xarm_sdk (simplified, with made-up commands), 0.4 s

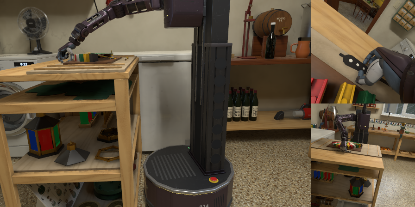R 645 -207 839, 2 17 -98, 99 -12 0, 13, tips 14 21 90, 14 55 92, 5 37 59, -8 34 53, -18 33 48. Base. Camera 395 1126 944, -18 -95 -27, -98 19 -2
arm.set_servo_cartesian([644.8, -206.5, 839.2, 179.9, -10.1, 83.1])
arm.set_gripper_position(134)
arm.move_thumb(14.0, 20.7, 90.2)
arm.move_index(14.4, 55.3, 91.5)
arm.move_middle(5.3, 36.6, 59.4)
arm.move_ring(-8.2, 33.7, 53.0)
arm.move_little(-18.2, 33.2, 48.2)
base.move(0.0, 0.0, 0.0)

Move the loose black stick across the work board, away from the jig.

arm.set_servo_cartesian([645.8, -206.4, 842.5, 179.8, -10.1, 83.0])
arm.set_gripper_position(117)
arm.move_thumb(14.1, 21.7, 89.7)
arm.move_index(14.6, 53.6, 90.9)
arm.move_middle(4.9, 36.6, 58.6)
arm.move_ring(-8.2, 33.7, 52.7)
arm.move_little(-17.2, 33.2, 46.7)
base.move(0.0, -0.2, 0.0)
